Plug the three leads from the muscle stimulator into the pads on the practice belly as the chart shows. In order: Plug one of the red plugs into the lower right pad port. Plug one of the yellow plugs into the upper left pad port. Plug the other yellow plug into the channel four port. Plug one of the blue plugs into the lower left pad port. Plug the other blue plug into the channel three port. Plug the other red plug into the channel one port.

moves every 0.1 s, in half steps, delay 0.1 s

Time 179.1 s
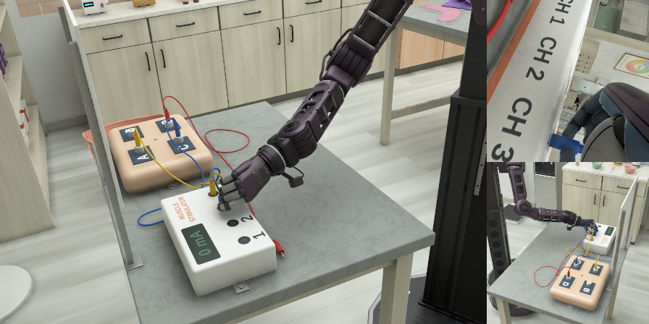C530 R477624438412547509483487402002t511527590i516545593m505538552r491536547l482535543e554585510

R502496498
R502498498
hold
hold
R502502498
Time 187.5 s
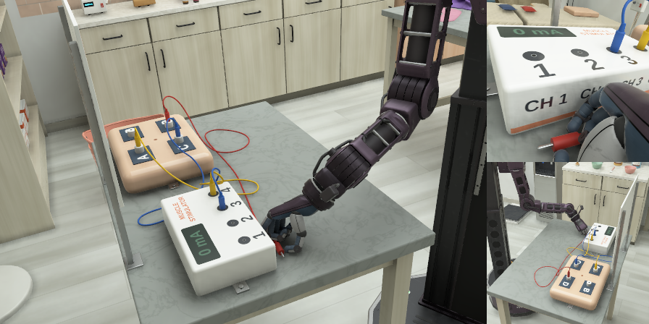C530 R504642421476586455410498543008t515525591i515554592m505536562r492534556l482533550e581595480

Rt500500499
Rt500502498i501496497m500500499r500500498l500500499
Rt500503498i501495497m500500497l501500498
R501502496t500504499i501495498r500500497
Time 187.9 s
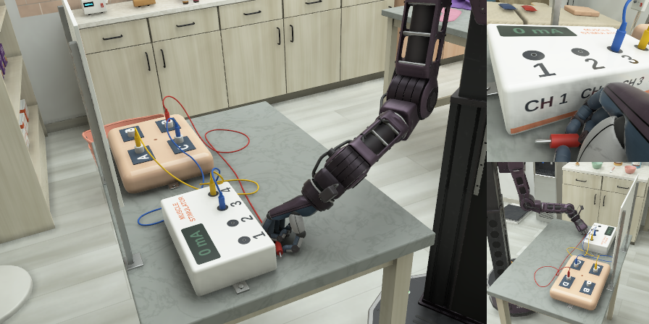C530 R504643421477586455410498543005t515526589i515551590m505536561r492534554l482533549e581595480

R504500499m500500497l501500498e494502509
R512500500t500504499m500500497r500500498l500500498e495502515
R520500503t500503499r500500498l500500498e499504520
R526500504t500501500i500498500m500500497r500500498l500500498e505502521
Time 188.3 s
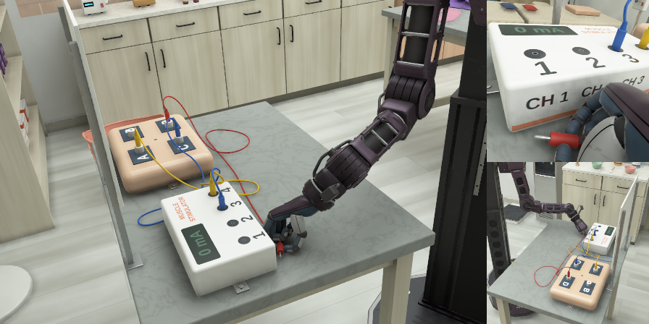C530 R505643421477586455409498542003t515527590i515550590m505536557r492534552l482533547e580595483

R527500507m500501499r500501498e507504521
R528500505l500501499e507502519
R528502505m500500502r500501500l500501501e507502521
R524502504i500499500r500500502e503500519
